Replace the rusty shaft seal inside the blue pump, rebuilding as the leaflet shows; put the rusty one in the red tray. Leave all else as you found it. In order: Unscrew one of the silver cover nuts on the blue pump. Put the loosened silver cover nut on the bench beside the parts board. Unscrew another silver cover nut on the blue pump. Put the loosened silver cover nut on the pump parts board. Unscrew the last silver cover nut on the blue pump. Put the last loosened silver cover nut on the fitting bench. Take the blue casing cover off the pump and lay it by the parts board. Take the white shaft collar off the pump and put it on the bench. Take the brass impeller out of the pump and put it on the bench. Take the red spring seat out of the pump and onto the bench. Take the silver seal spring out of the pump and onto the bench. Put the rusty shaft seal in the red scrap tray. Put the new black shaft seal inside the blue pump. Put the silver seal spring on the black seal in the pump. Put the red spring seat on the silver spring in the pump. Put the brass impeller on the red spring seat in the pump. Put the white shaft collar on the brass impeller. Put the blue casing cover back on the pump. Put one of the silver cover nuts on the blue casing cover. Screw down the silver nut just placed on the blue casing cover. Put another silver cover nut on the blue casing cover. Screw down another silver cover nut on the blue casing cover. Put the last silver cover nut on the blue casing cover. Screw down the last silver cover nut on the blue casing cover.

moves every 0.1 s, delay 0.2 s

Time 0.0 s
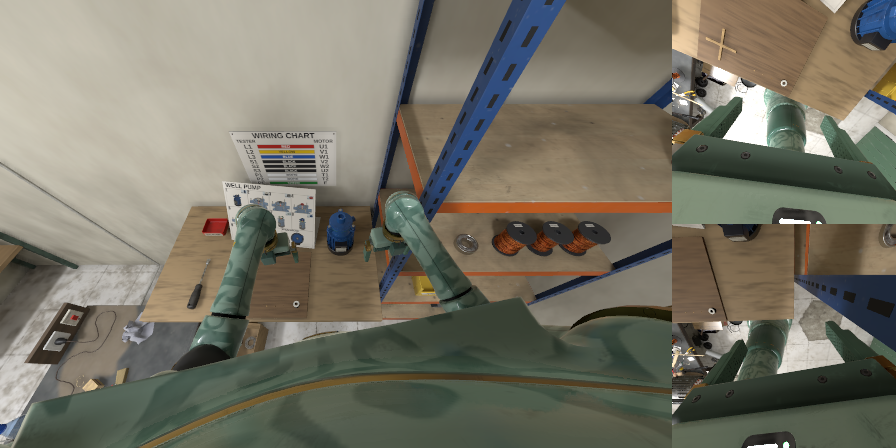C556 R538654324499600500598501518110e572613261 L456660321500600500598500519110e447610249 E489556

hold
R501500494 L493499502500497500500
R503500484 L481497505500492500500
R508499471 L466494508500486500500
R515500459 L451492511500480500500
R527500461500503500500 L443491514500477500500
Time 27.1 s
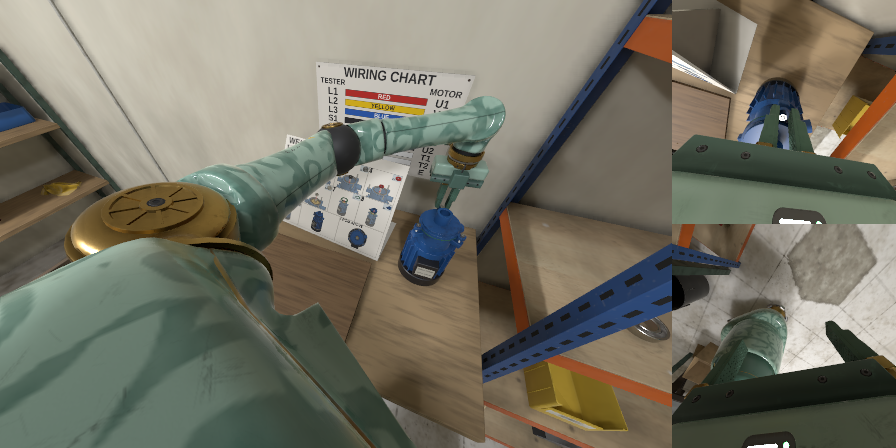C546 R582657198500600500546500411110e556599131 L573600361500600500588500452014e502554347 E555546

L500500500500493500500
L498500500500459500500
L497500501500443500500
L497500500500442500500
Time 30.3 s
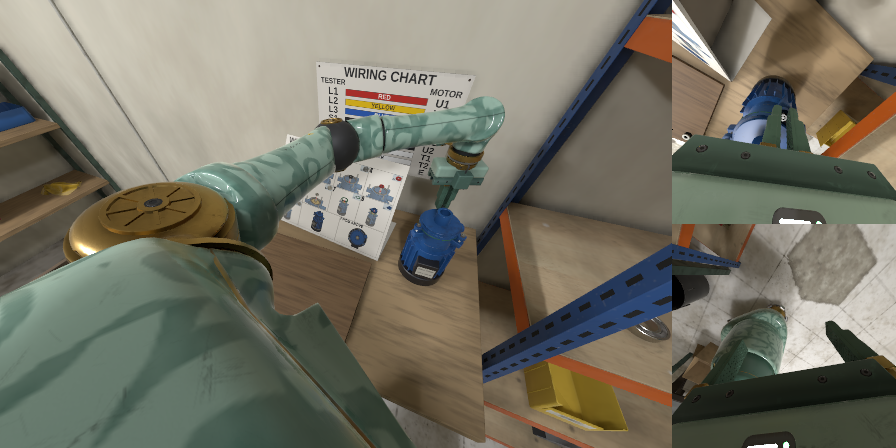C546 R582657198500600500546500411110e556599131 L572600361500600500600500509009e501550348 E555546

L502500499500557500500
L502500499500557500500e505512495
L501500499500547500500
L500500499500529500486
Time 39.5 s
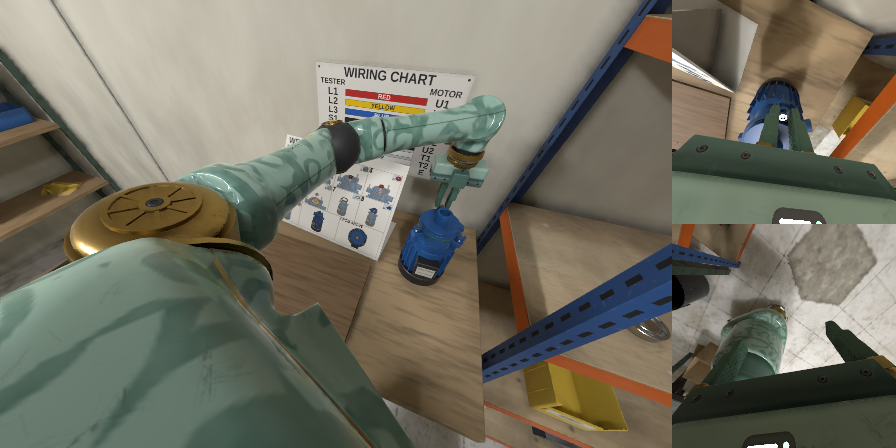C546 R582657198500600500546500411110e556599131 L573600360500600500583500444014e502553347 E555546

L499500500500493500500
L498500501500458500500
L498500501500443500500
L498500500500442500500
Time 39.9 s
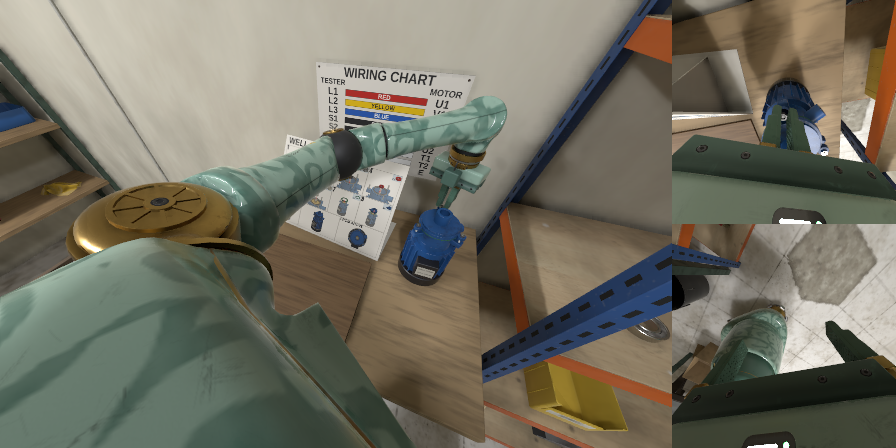C546 R582657198500600500546500411110e556599131 L573600361500600500585500447009e502554347 E555546

L498500500500453500500
L499500500500471500514
L500500500500507500505
L501500500500541500500
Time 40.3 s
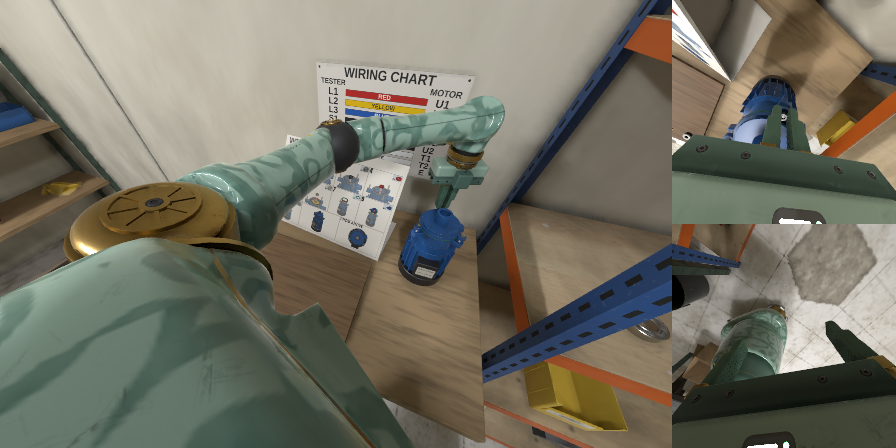C546 R582657198500600500546500411110e556599131 L572600361500600500599500512014e501551348 E555546

L502499499500557500500
L502499499500558500500
L501500499500547500500
L500500499500529500486
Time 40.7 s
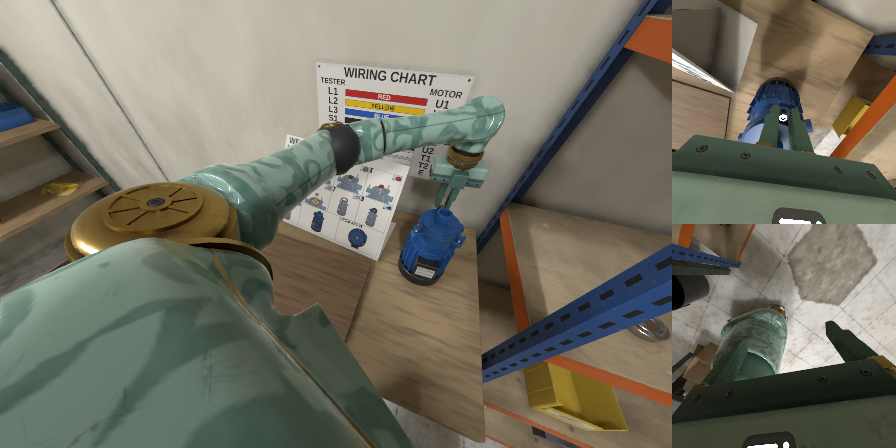C546 R582657198500600500546500411110e556599131 L573600361500600499583500444014e502554347 E555546

L500499500500493500500
L498499501501459500500
L498499501501443500500
L498499500500442500500
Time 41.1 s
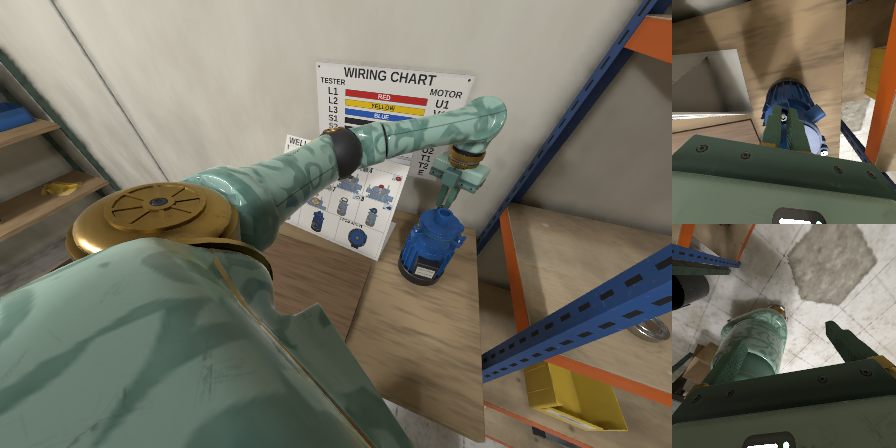C546 R582657198500600500546500411110e556599131 L573600361500600500585500447009e502553347 E555546

L498499500500453500500
L499499500500467500500
L499499500500483500500
L500499500500494500500
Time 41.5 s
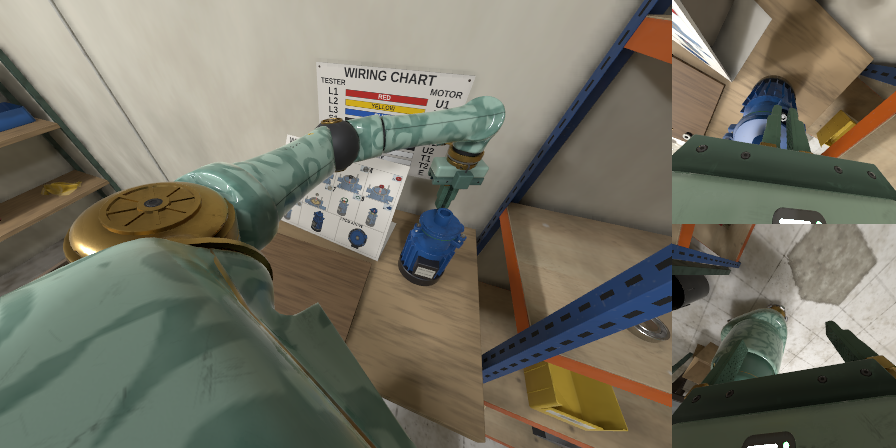C546 R582657198500600500546500411110e556599131 L572600361500600500600500509009e501550348 E555546

hold
hold
L501499500500525500514e501507498
L502499500500550499505
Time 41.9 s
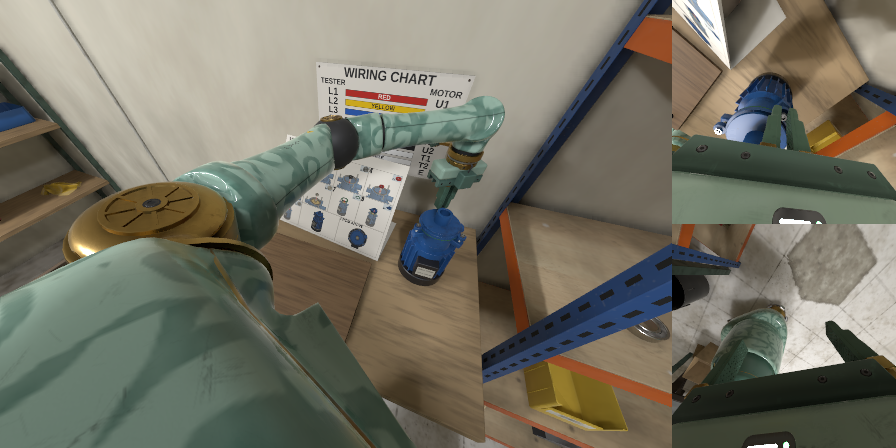C546 R582657198500600500546500411110e556599131 L572600361500600500598500519009e501550348 E555546

L502500499500559499500
L501500498500557500500
L501500499500547500500
L501500499500529500486
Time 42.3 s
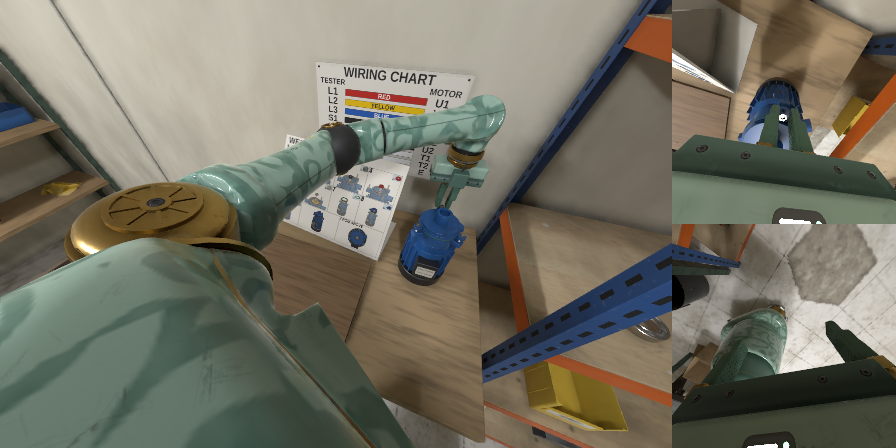C546 R582657198500600500546500411110e556599131 L573600360500600499588500453014e502554347 E555546

L499500500500493500500
L498500500500459500500
L497500501500443500500
L497500500500442500500
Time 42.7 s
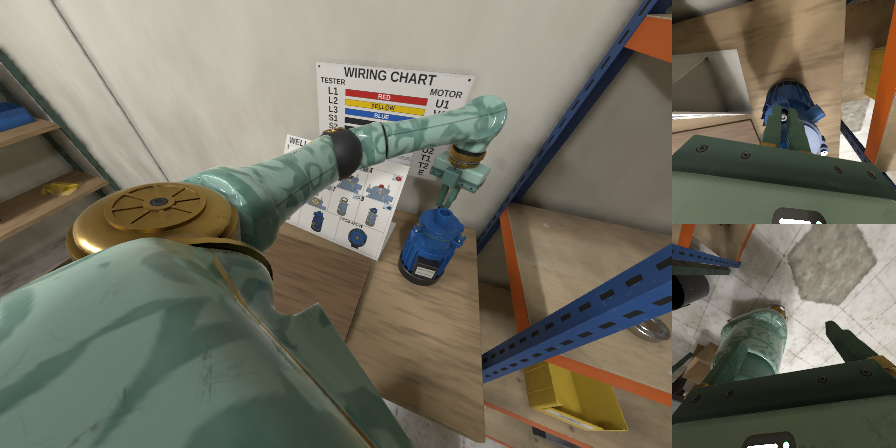C546 R582657198500600500546500411110e556599131 L573600360500600500579500438009e502553347 E555546

L498500500500453501500
L499500500500471501515
L500500499500507500505
L501499499500541499500
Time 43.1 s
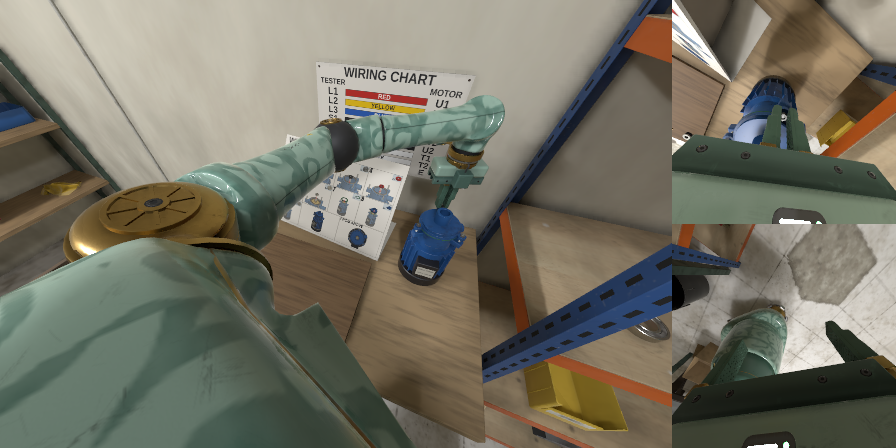C546 R582657198500600500546500411110e556599131 L572600361500600500599501512024e501551348 E555546

L502499499500557499500
L502499499500558500500
L501499499500547500500
L500500499500529500486
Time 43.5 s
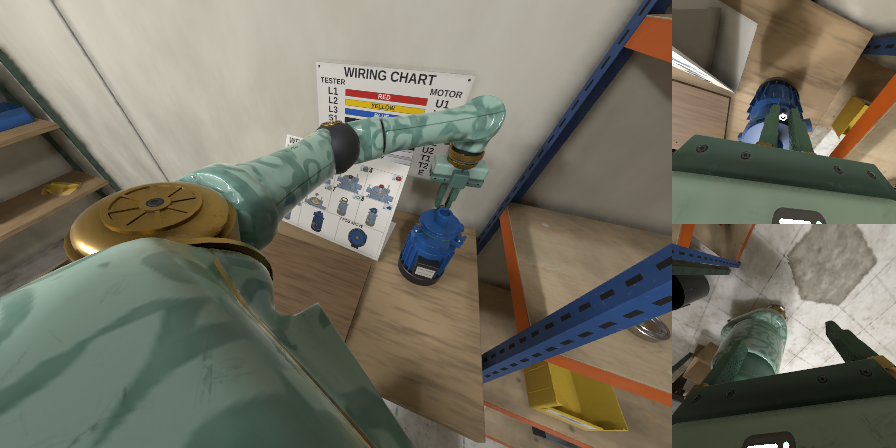C546 R582657198500600500546500411110e556599131 L573600360500600500583500444014e502553347 E555546

L499500500500493500500
L499500501501459500500e499497501
L498500501501443500500
L498500501500442500500
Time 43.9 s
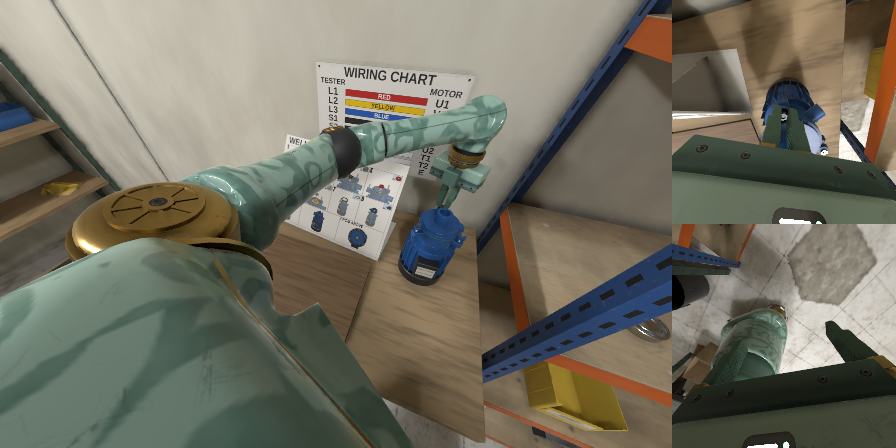C546 R582657198500600500546500411110e556599131 L573600360500600500579500438009e502553347 E555546

L498500500499453500500
L498500500500471500514
L500500500500507500505
L501500500500541500500
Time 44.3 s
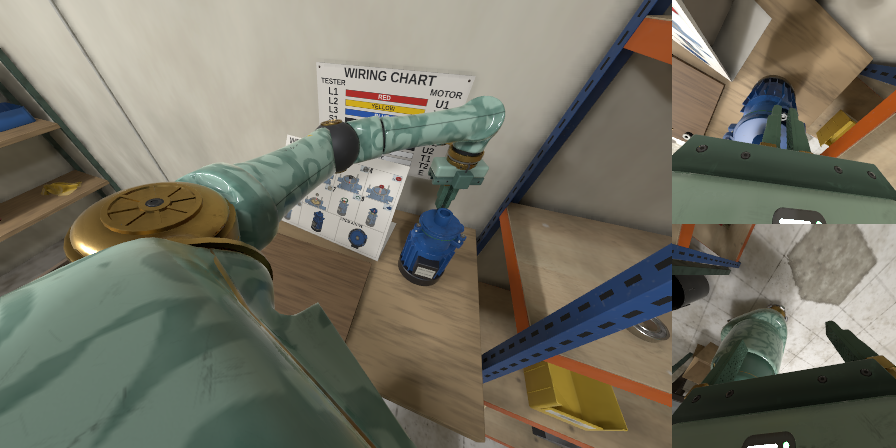C546 R582657198500600500546500411110e556599131 L572600361500600500600500509009e501551348 E555546

L502499499500557500500
L502499499500558500500
L501500499500547500500
L501500499500529500486
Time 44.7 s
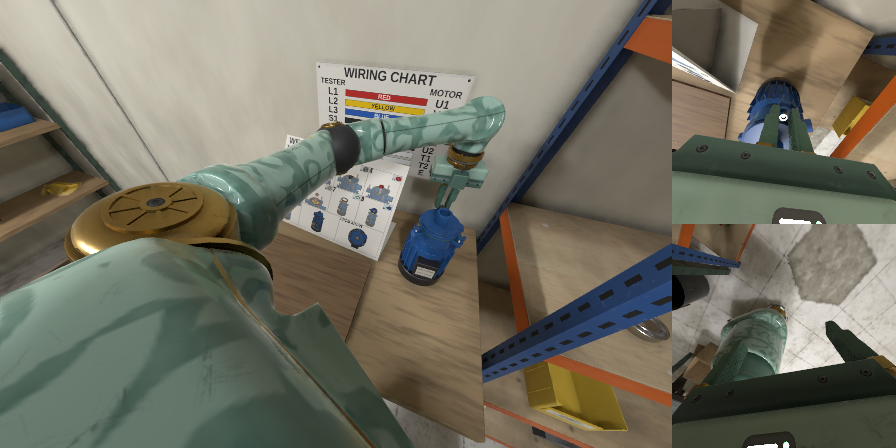C546 R582657198500600500546500411110e556599131 L573600361500600500588500452014e502554347 E555546

L500499500500493500500
L498499501500459500500
L498499501500443500500
L498499500500442500500
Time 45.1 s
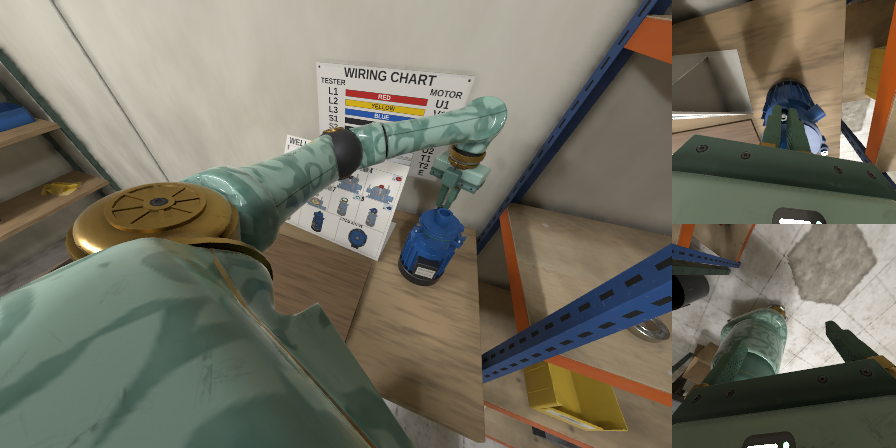C546 R582657198500600500546500411110e556599131 L573600361500600500585500447009e502553347 E555546

L498499500500453500500
L499499500500471500514
L500499500500507500505
L501499500500541500500e503509497
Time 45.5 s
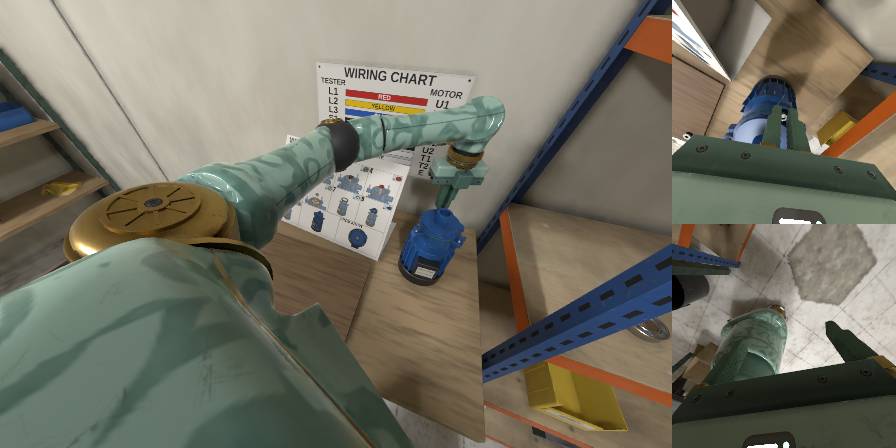C546 R582657198500600500546500411110e556599131 L572600361500600500599500511017e501550348 E555546

L502500499500557500500
L502500499500558500500
L501500499500547500500
L500500499500529500486
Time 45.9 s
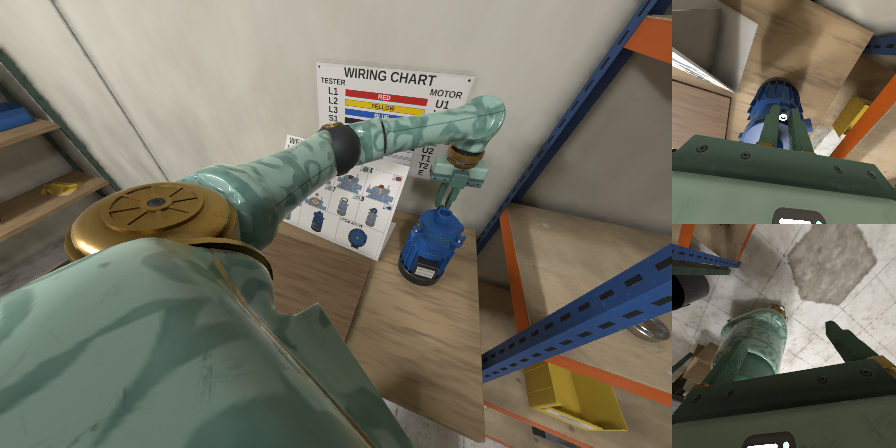C546 R582657198500600500546500411110e556599131 L573600361500600500583500444014e503554347 E555546

L499500500500492500500
L498500501500459500500
L498500501500443500500
L497500500501442500500
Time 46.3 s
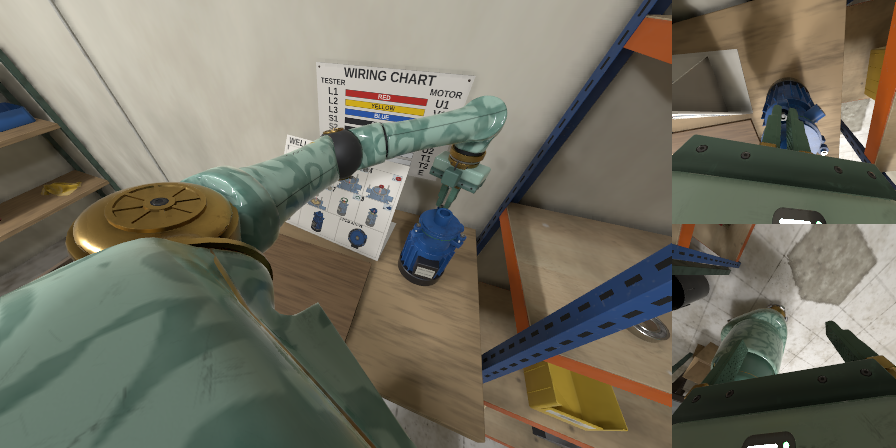C546 R582657198500600500546500411110e556599131 L573600361500600500585500447009e502554347 E555546

L498500500500453500500
L499500500500471500514
L500500500500507500505
L501500500500542500500
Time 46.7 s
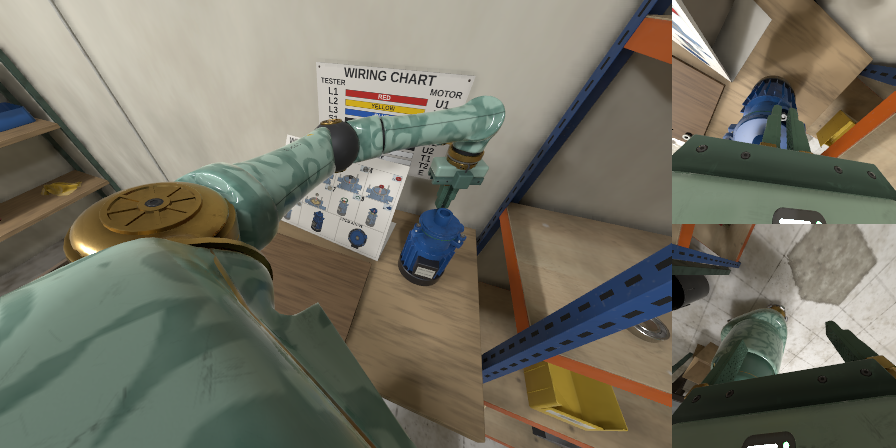C546 R582657198500600500546500411110e556599131 L572600361500600500600500509009e501551348 E555546

L502499499500558500500
L502499498500557500500
L501499499500547500500
L500500499500529500486
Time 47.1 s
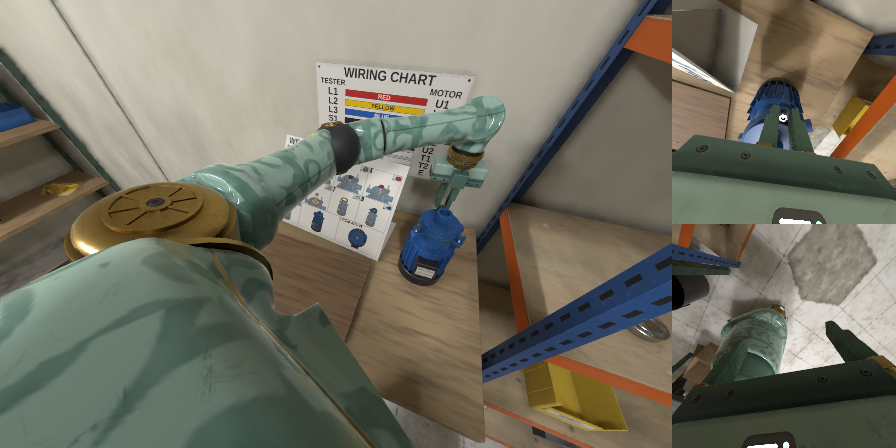C546 R582657198500600500546500411110e556599131 L573600361500600500588500452014e502553347 E555546

L500500500500493500500
L499500501500459500500
L498500501500442500500e497495503
L498500500500442500500
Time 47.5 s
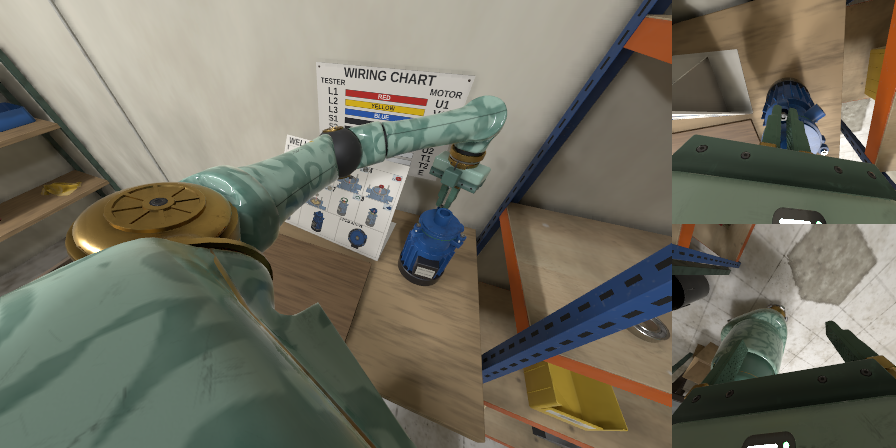C546 R582657198500600500546500411110e556599131 L573600361500600500585500447009e503553347 E555546

L498500500500454500500
L498500500500472500514
L500500500500507500505
L501499500500541500500
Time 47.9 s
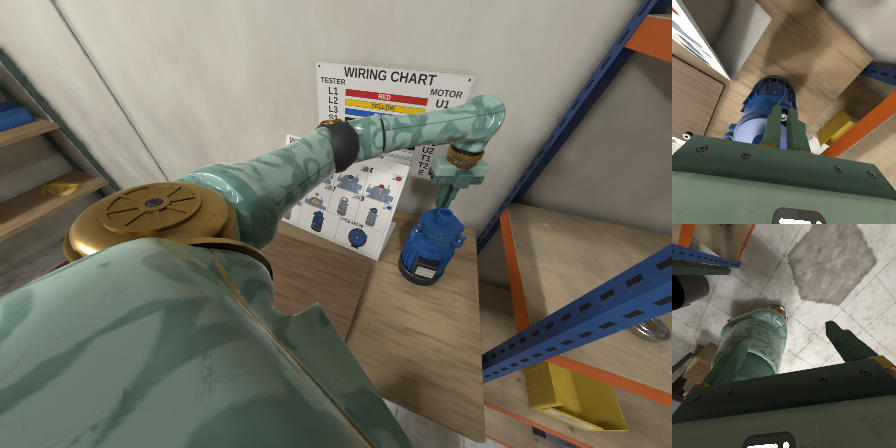C546 R582657198500600500546500411110e556599131 L572600361500600500600500508009e501551348 E555546

L502499499500557500500
L502500499500558500500
L501500499500547500500
L500500499500529500486
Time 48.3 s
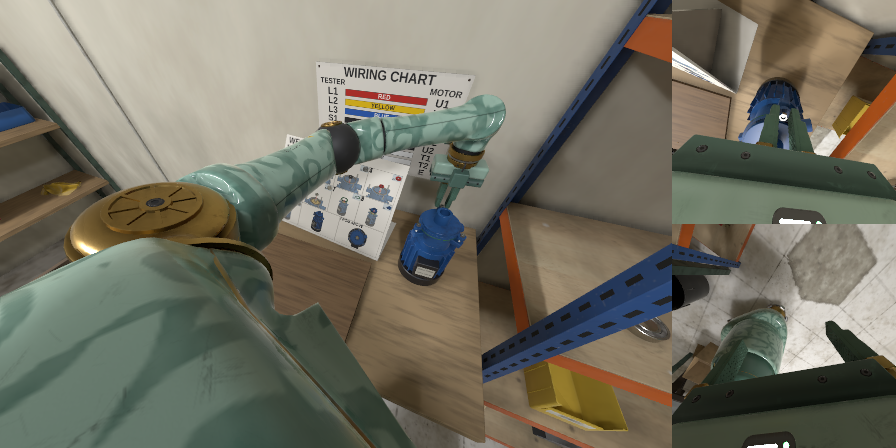C546 R582657198500600500546500411110e556599131 L573600361500600500588500453014e502553347 E555546

L500499500500493500500
L499499501500459500500
L498499501501442500500
L498499500501442500500
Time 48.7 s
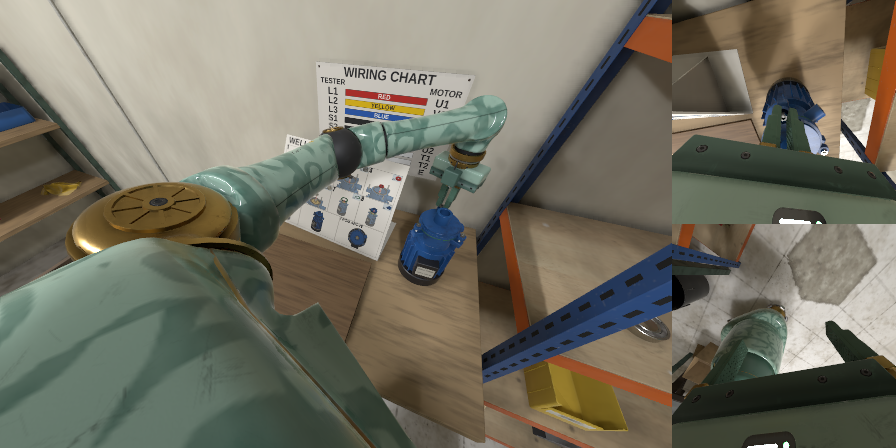C546 R582657198500600500546500411110e556599131 L573600360500600499578500438009e502553347 E555546

L498499500500453500500
L498499500500467500500
L499498500500482500500
L499497500
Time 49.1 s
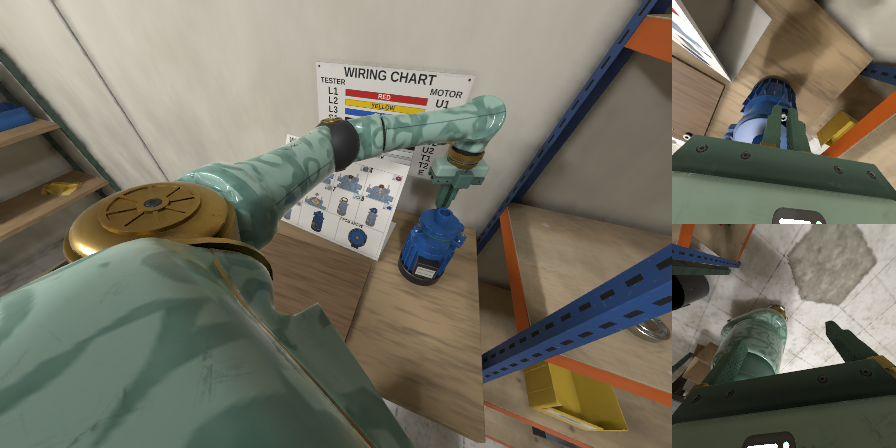C546 R582657198500600500546500411110e556599131 L572600361500600500600500509009e501550348 E555546

hold
hold
hold
L500494499
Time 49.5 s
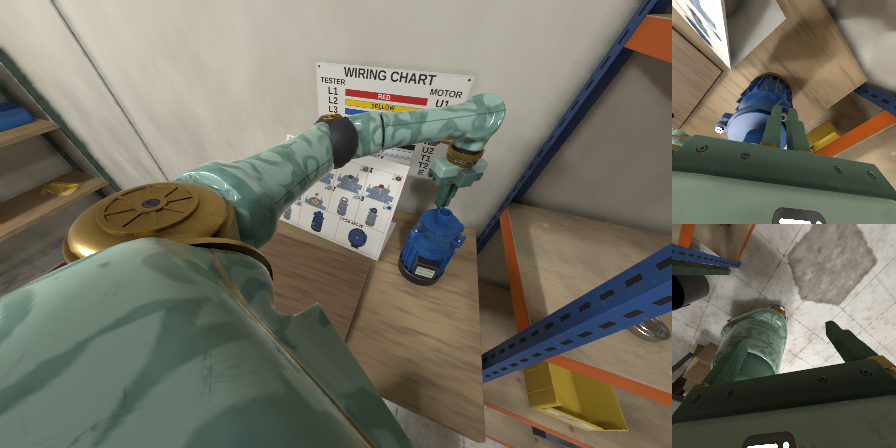C546 R582657198500600500546500411110e556599131 L572599361500600500598500519009e501549349 E555546

L499486498
L491477493
L482472485e482489509
L469479474
L460492465
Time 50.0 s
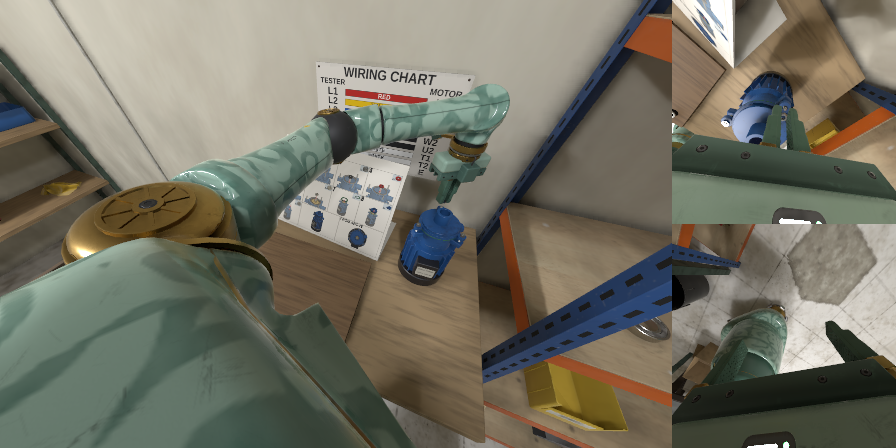C546 R582657198500600500546500411110e556599131 L569592359500600501598500519009e496546351 E555546

L455505461
L455515461
L459526464
L464535468
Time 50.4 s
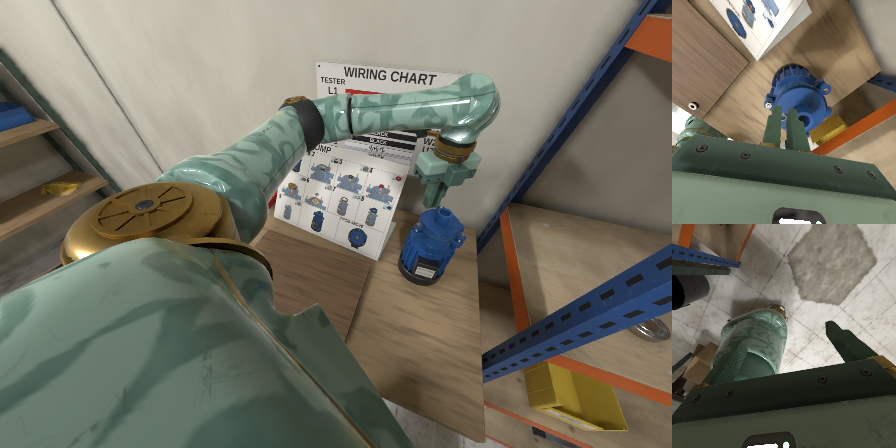C546 R582657198500600500546500411110e556599131 L553590344501600501598499519009e480545356 E555546

L469543473e477523499
L473549477
L475551479
L477551480
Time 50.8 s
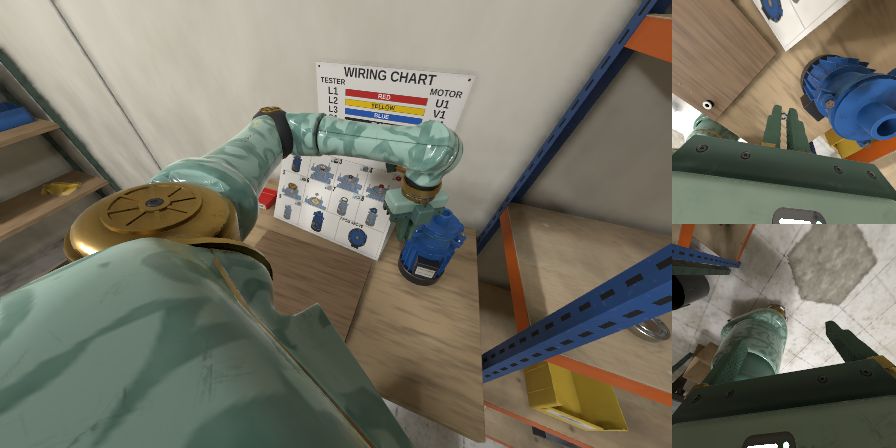C546 R582657198500600500546500411110e556599131 L538606332500600500598500519009e469554356 E555546

L483549484
L489548490
L495546495
L498543499
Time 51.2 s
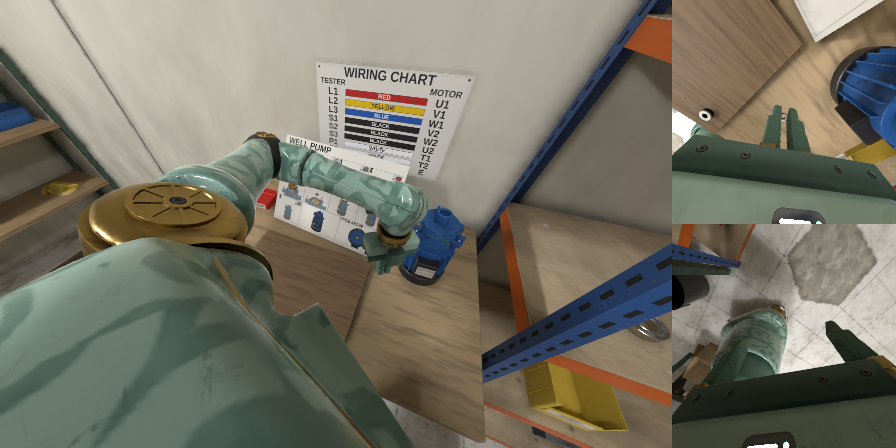C546 R582657198500600500546500411110e556599131 L530628325500600500598500519009e465564353 E555546

L500538500
L500531500
L500520500
L500509500
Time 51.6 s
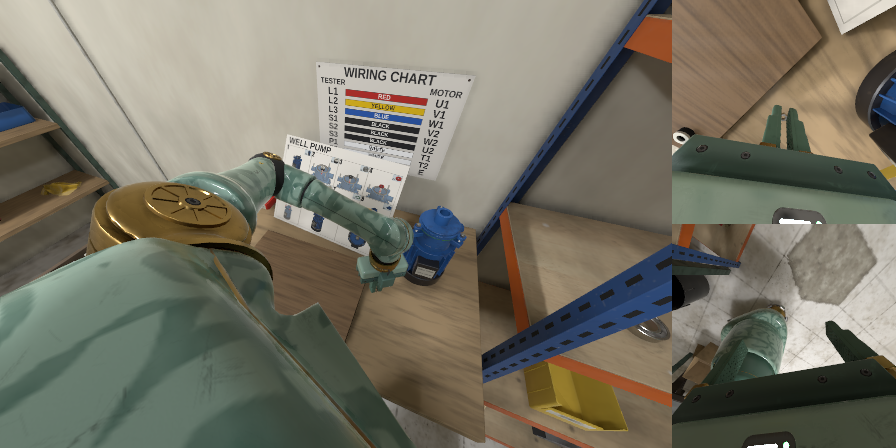C546 R582657198500600500546500411110e556599131 L529646324500600500598500519009e466572350 E555546

L500503500
hold
hold
hold
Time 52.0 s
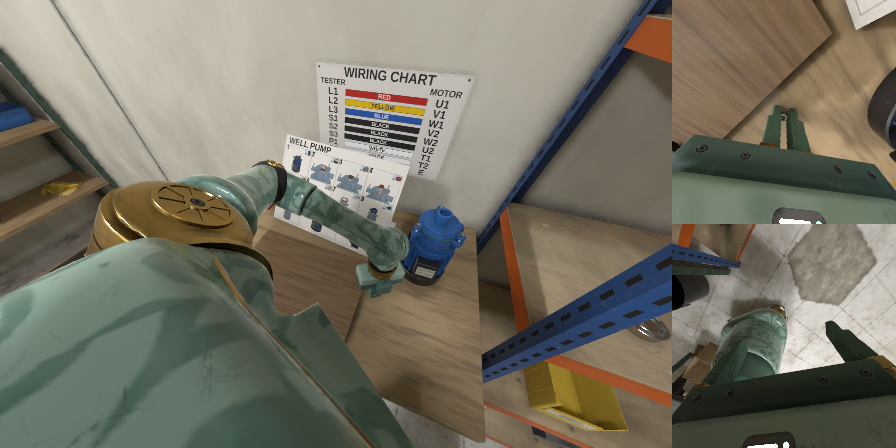C546 R582657198500600500546500411110e556599131 L529650324500600500598500519009e466573350 E555546

hold
L500500500
L500501500
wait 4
L500499499500500500514
L500499499500500500510
hold
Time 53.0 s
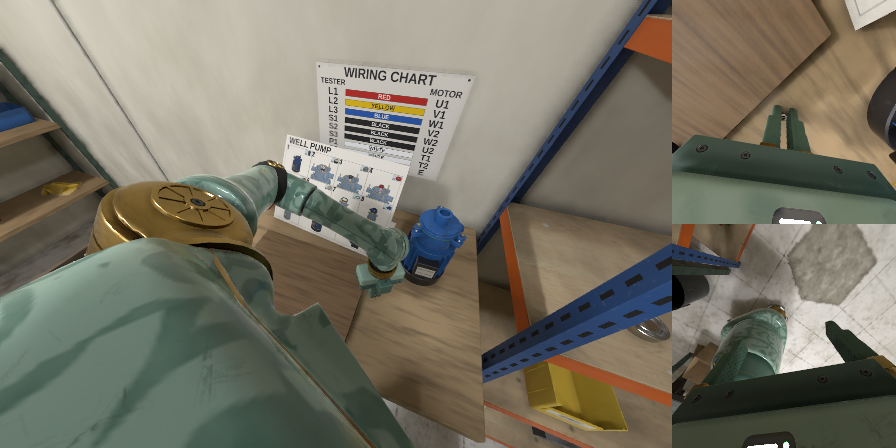C546 R582657198500600500546500411110e556599131 L529650324500600500598500519024e466573350 E555546

hold
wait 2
L500490500
L500478500
L500465500
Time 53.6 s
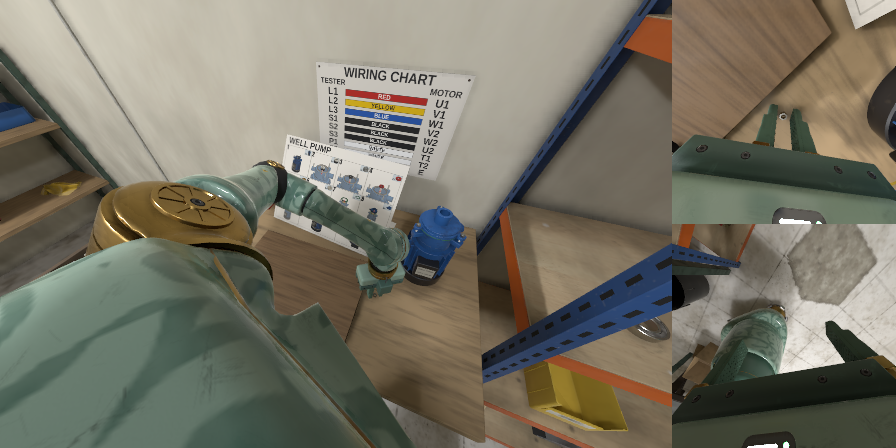C546 R582657198500600500546500411110e556599131 L529650324500600500598500519019e466572350 E555546

L500456500500501500500
L504454501499507501500
L510457502499515501500
L516461503500524500500
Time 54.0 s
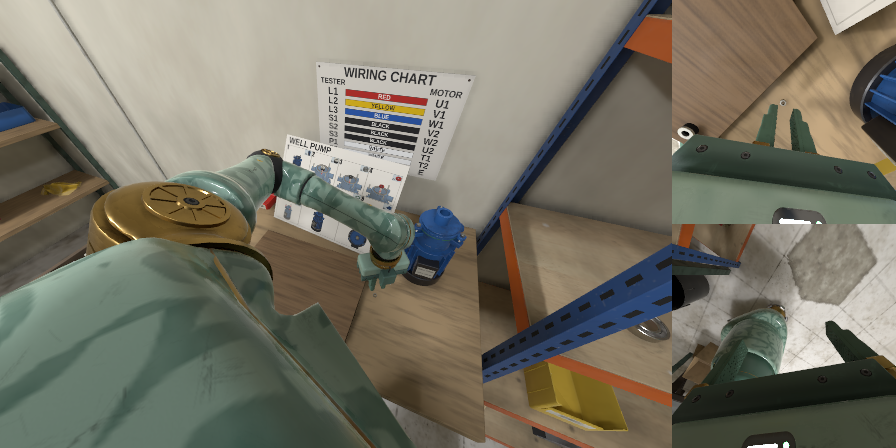C546 R582657198500600500546500411110e556599131 L530634324501600500599499517019e465565353 E555546

L520464504500532500500
L522466505500535501500
L522467505500536501500
L522467505500536500500
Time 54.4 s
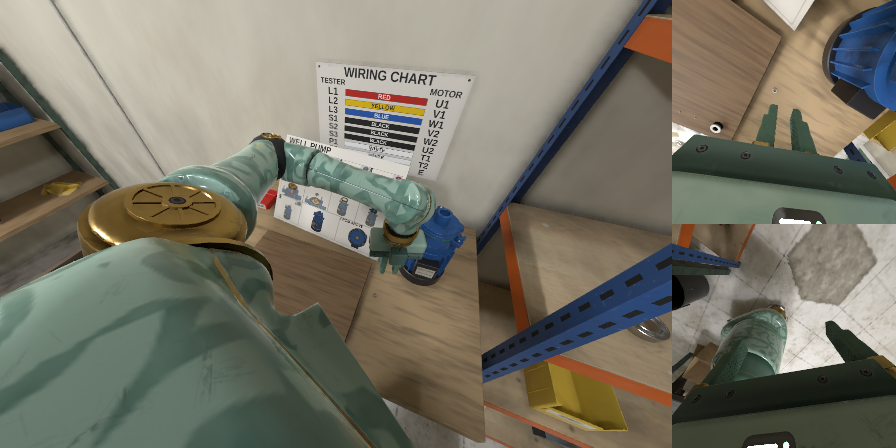C546 R582657198500600500546500411110e556599131 L538616326500600500596500472019e472559355 E555546

L522467505500536500500
L522468505500535500500
L522470504500534500500
L523476505500533500500e522497496
